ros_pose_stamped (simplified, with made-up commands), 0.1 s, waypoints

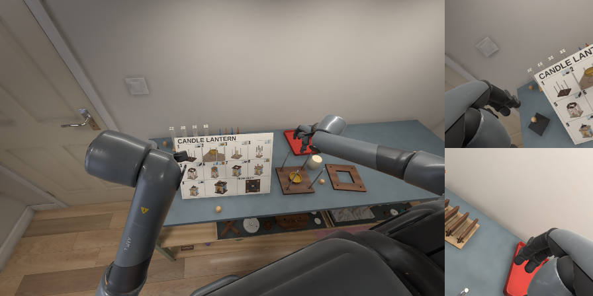R 515 -556 191, -1 0 -100, 93 -36 -1, 66, tips 17 6 124, 27 88 125, 6 89 125, -16 89 121. L 435 43 395, 0 0 -100, -100 0 0, 96, tips 17 13 122, 29 -106 123, 6 -107 125, -18 -107 121. Base. Camera 122 -28 803, 61 -23 -76, -35 -94 0
right_pose: {position: {x: 0.5149, y: -0.5559, z: 0.1909}, orientation: {x: -0.824, y: -0.567, z: 0.007, w: 0.003}}
right_gripper: {position: 0.0663}
right_thumb: {thumb_x: 0.0166, thumb_y: 0.0058, thumb_z: 0.1238}
right_index: {index_x: 0.0274, index_y: 0.0884, index_z: 0.1247}
right_middle: {middle_x: 0.0056, middle_y: 0.0889, middle_z: 0.1245}
right_ring: {ring_x: -0.0164, ring_y: 0.0894, ring_z: 0.1212}
left_pose: {position: {x: 0.4353, y: 0.0425, z: 0.3950}, orientation: {x: -0.707, y: 0.707, z: 0.000, w: 0.001}}
left_gripper: {position: 0.0960}
left_thumb: {thumb_x: 0.0169, thumb_y: 0.0126, thumb_z: 0.1220}
left_index: {index_x: 0.0291, index_y: -0.1060, index_z: 0.1235}
left_middle: {middle_x: 0.0056, middle_y: -0.1069, middle_z: 0.1246}
left_ring: {ring_x: -0.0180, ring_y: -0.1070, ring_z: 0.1210}
base: {forward: 0.0000, left: 0.0000, turn_left: 0.000}

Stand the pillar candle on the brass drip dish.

right_pose: {position: {x: 0.5592, y: -0.5879, z: 0.1646}, orientation: {x: -0.809, y: -0.588, z: 0.006, w: 0.001}}
right_gripper: {position: 0.0683}
right_thumb: {thumb_x: 0.0166, thumb_y: 0.0049, thumb_z: 0.1237}
right_index: {index_x: 0.0274, index_y: 0.0887, index_z: 0.1247}
right_middle: {middle_x: 0.0056, middle_y: 0.0886, middle_z: 0.1245}
right_ring: {ring_x: -0.0165, ring_y: 0.0892, ring_z: 0.1212}
left_pose: {position: {x: 0.4365, y: 0.0429, z: 0.3942}, orientation: {x: -0.707, y: 0.707, z: 0.000, w: 0.000}}
base: {forward: 0.0002, left: 0.0000, turn_left: 0.000}
